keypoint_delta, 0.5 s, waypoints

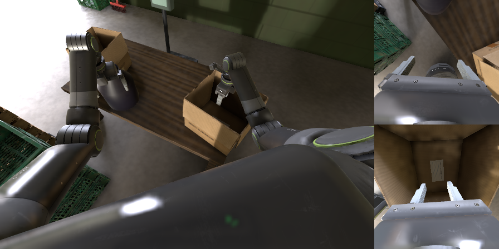R 173 598 495, -1 100 2, 60 -1 80, 55. L -316 496 452, -1 100 3, 95 0 31, 110. Camera 849, 0 86 50, 100 0 0

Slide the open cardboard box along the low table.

R507700505476498461527500529 L500500500
